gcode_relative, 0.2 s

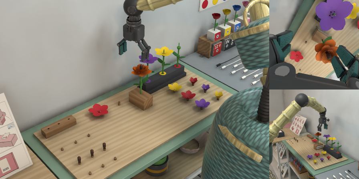R 773 -175 246, 0 0 -100, -97 -25 0, 102. Base. Camera -335 905 1126, 59 -58 -57, -70 -72 0

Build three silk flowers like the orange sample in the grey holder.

G91 G1 X1.6 Y44.5 Z-3.3
